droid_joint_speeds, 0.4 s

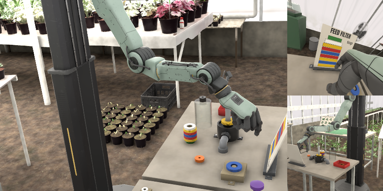R joints 19 28 67 8 -58 7, 758 -169 121, 8 20 -98, 92 -40 -1, 39, tips 20 16 148, 20 95 150, 8 53 89, -13 48 80. Torso joints 812. Base. Camera 973 -1481 815, -41 83 -37, 91 40 -9

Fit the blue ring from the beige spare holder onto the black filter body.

[0.24, 0.07, -0.33, -0.31, 0.29, 0.50, 0.66, 0.000, 0.000, 0.000, 0.000, 0.000, 0.000, 0.000, 0.000, 0.000, 0.000, 0.000, 0.000, 0.000, 0.000, 0.000, 0.000]
